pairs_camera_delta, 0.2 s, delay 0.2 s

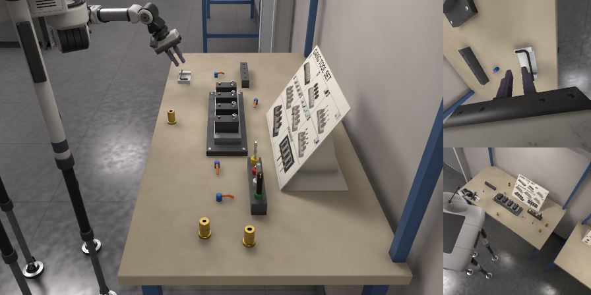R -173 -354 1660, 48 72 50, -87 37 32, 20. Base. Camera 1610, 0 -82 -57

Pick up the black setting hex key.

position x=-4 y=+12 z=+19 rotation rx=-0.9 ry=-1.2 rz=-2.2 | base forward=+0 left=+0 turn_left=+0.0
